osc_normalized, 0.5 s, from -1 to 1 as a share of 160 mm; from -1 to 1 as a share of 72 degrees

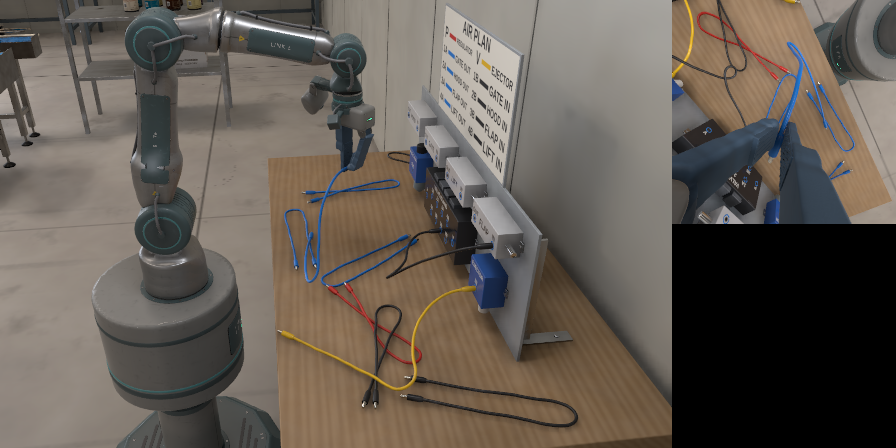R 449 34 1089, 1 2 -100, -74 67 1, 9. Base. Camera 414 -1222 1663, 0 87 -50, 100 -1 -1

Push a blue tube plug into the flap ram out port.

[0.537, -0.570, -0.079, 0.004, -0.008, -0.400, 0.88, 0.000, 0.000, 0.000]
